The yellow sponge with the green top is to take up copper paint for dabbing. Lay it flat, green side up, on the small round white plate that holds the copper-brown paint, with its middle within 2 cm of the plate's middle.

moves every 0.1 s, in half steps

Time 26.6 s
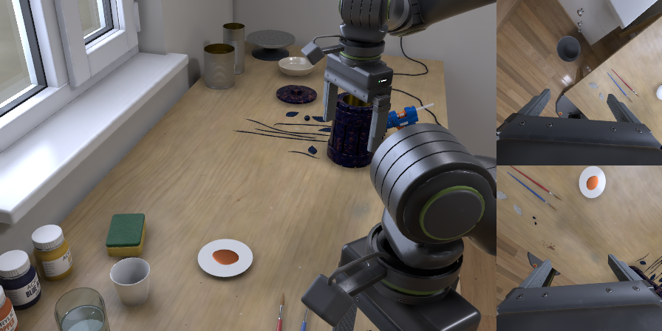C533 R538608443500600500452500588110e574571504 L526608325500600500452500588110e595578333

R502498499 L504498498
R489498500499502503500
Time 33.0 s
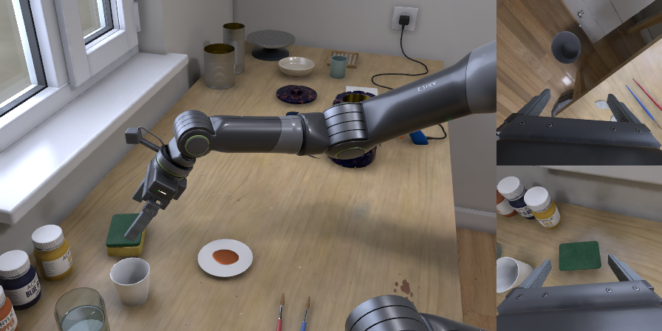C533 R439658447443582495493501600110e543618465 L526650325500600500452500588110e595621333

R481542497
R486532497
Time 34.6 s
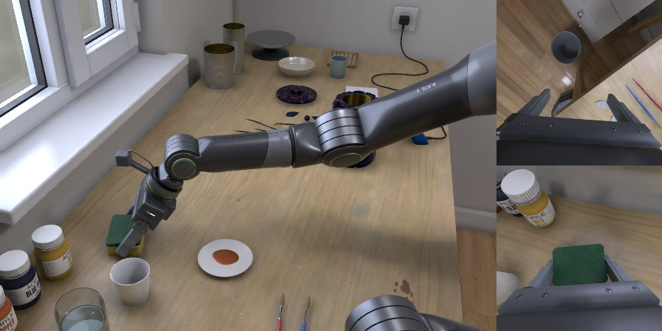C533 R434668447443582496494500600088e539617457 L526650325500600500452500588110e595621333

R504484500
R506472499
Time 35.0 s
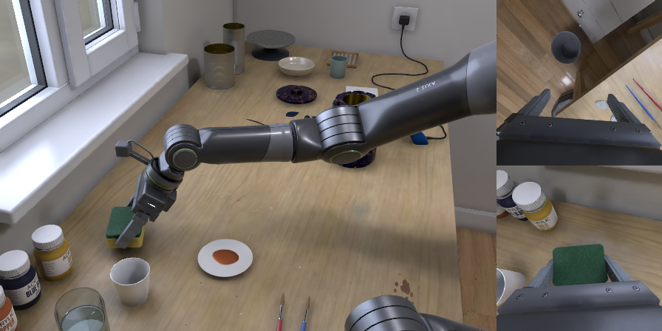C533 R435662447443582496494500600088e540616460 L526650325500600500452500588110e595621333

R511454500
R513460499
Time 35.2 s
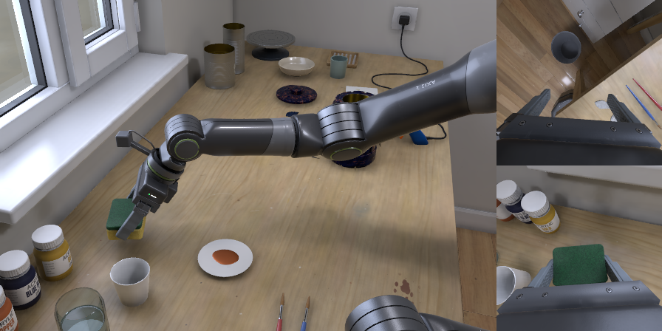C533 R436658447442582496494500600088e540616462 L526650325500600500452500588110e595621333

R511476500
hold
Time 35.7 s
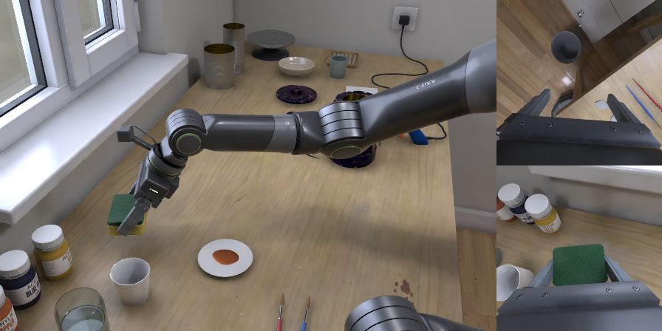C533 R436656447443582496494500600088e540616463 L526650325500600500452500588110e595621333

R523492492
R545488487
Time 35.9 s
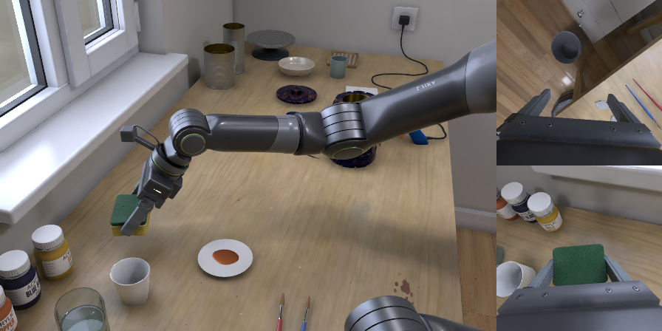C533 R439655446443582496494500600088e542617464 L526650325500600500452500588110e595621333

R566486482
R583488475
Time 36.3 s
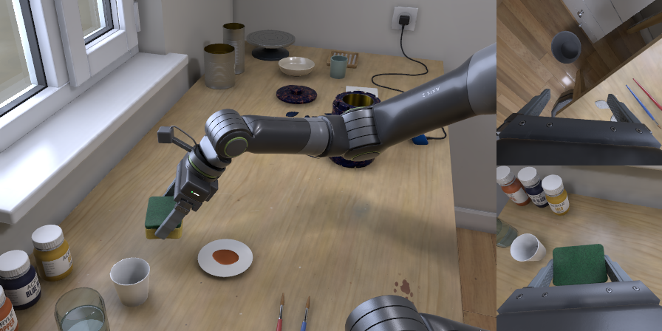C533 R455653442442582496494500600088e552624474 L526650325500600500452500588110e595621333

R598500471
R597506471
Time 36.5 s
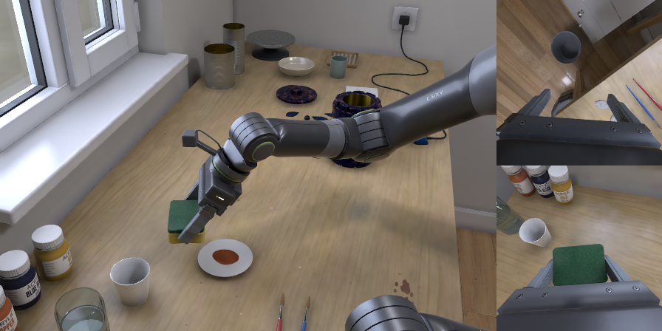C533 R468653438442581496494500600088e558627478 L526650325500600500452500588110e595621333

R587510473499498498500
R573512477
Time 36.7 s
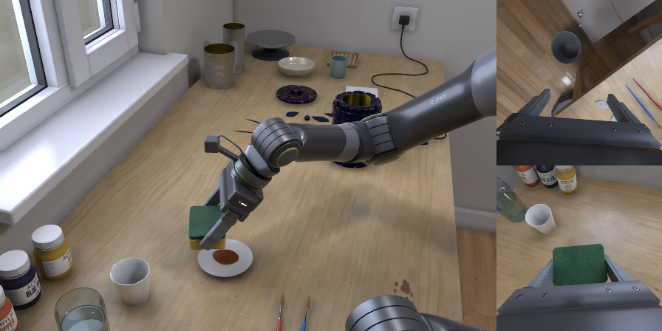C533 R475654436442582496493500600088e563630480 L526650325500600500452500588110e595621333

R556512482
R540512487
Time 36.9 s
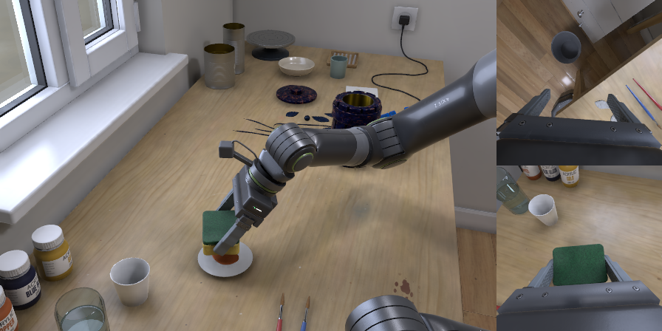C533 R482656434443582496493500600088e567633480 L526650325500600500452500588110e595620333

R523508492
hold
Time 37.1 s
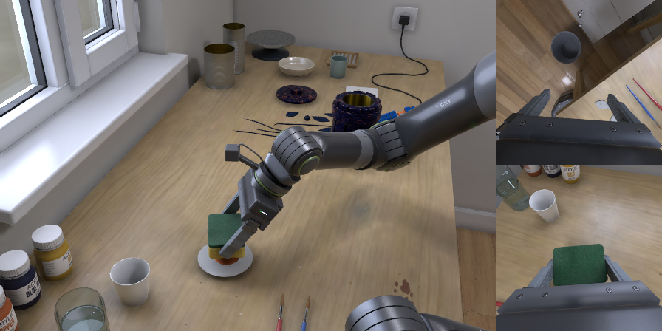C533 R484657433443582496493500600088e569634480 L526650325500600500452500588110e595620333

hold
hold
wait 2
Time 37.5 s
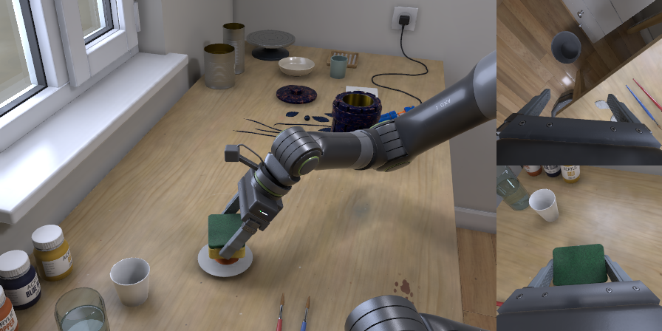C533 R484657433443582496493500600088e569634480 L526650325500600500452500588110e595620333

R504510498
R504524498
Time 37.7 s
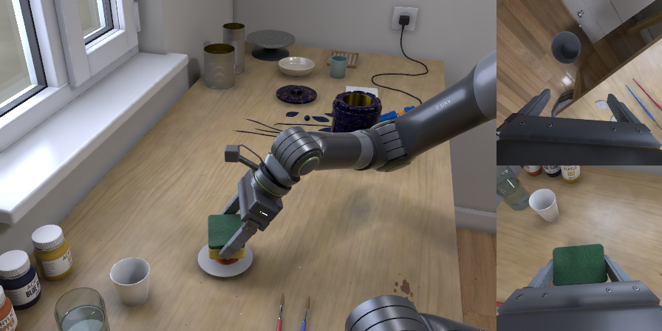C533 R484658433443582495493500600088e570635480 L526650325500600500452500588110e595620333

R502530499
R502526499503500501500
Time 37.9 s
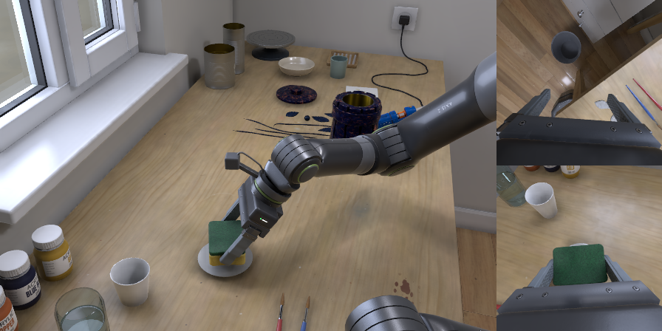C533 R484662433443582496493500600088e571636479 L526650325500600500452500588110e595620333

R504522500
R503516501500502500522
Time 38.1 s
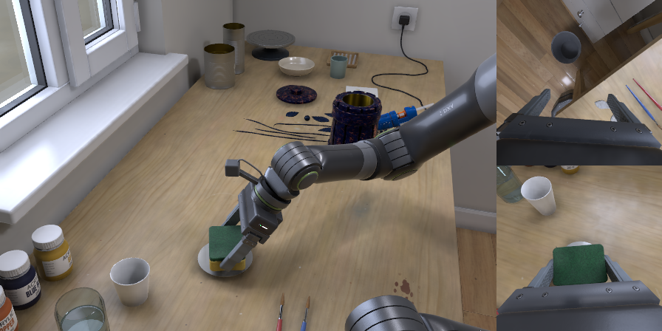C533 R484664433443582496493499600088e572638477 L526650325500600500452500588110e595620333

R502508499
hold
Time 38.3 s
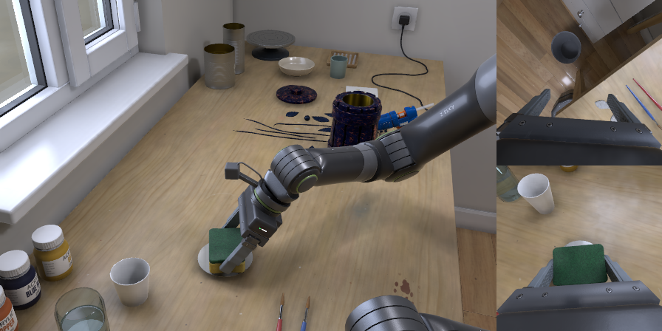C533 R484666433443582496494500600088e573638477 L526650325500600500452500588110e595620333

hold
hold
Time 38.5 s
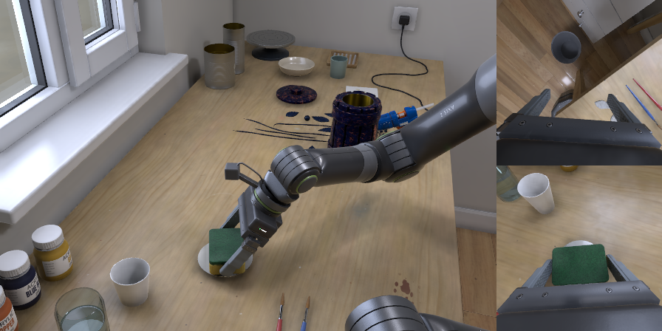C533 R484666433443582496494500600110e573639477 L526650325500600500452500588110e595620333

hold
R504494500
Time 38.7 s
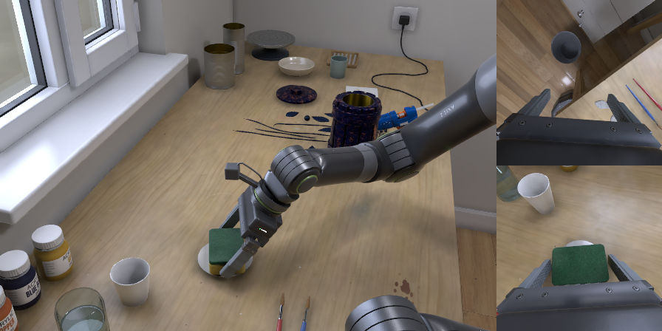C533 R484666433443582496494500600110e573638477 L526650325500600500452500588110e595620333

R509478500
R513460501
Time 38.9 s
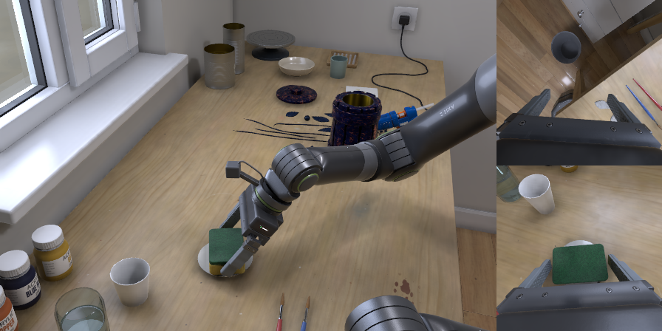C533 R485664433443582497494500600110e573638478 L526650325500600500452500588110e595620333

R520436500
R527418501
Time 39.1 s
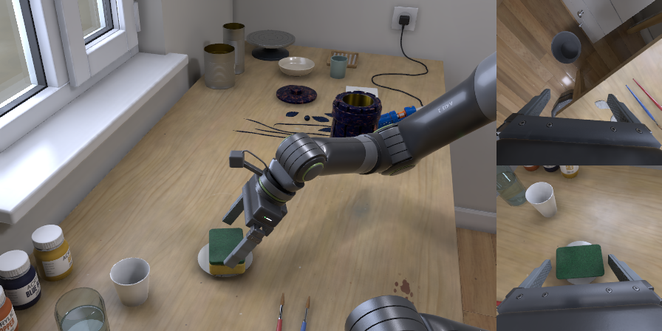C533 R486658433443582496494500600110e571635480 L526650325500600500452500588110e595620333

R533408501
R535410500
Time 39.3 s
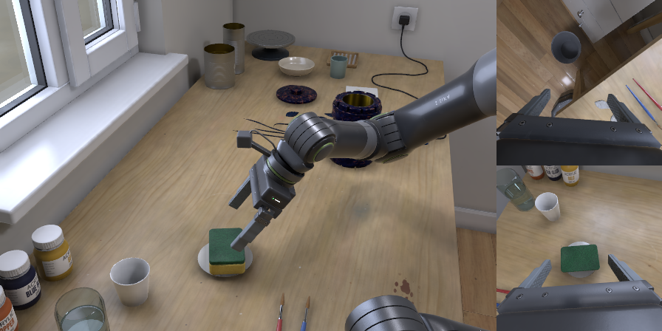C533 R490648434443582496494500600110e568630485 L526650325500600500452500588110e595620333

R530422500
R524440500
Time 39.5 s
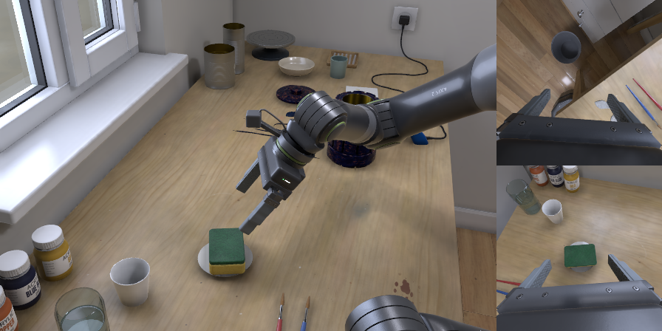C533 R493639434443582497494500600110e565624488 L526650325500600500452500588110e595620333

R515466500
hold
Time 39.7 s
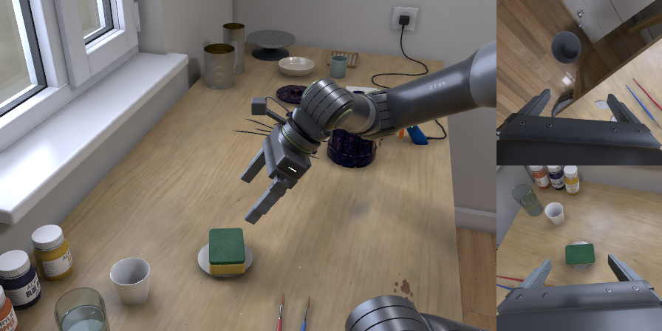C533 R495635434443582497494500600110e563621490 L526650325500600500452500588110e595620333

hold
hold
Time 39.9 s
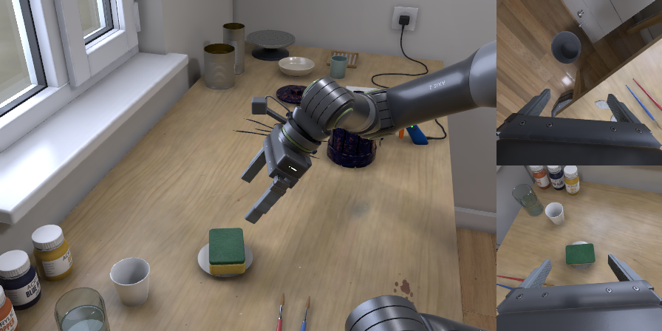C533 R495635434443582497494500600110e563621490 L526650325500600500452500588110e595620333

hold
hold
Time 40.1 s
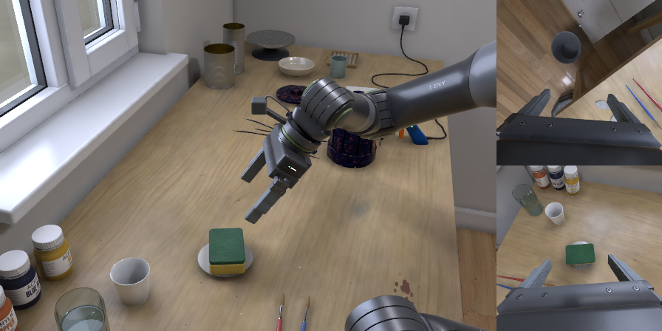C533 R495635434443582497494500600110e563621490 L526650325500600500452500588110e595620333

hold
hold
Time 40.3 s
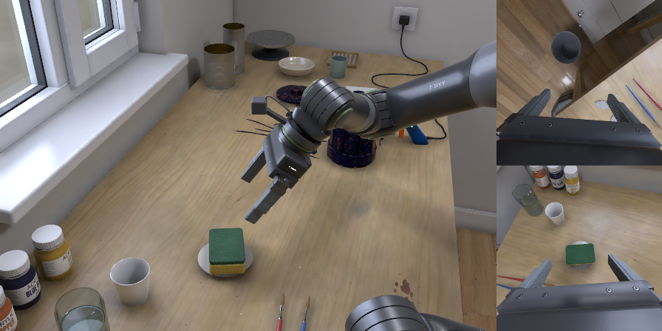C533 R495635434443582497494500600110e563621490 L526650325500600500452500588110e595620333

hold
hold
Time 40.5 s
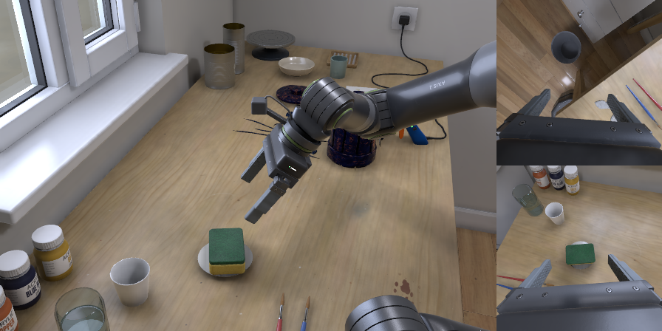C533 R495635434443582497494500600110e563621490 L526650325500600500452500588110e595620333

done
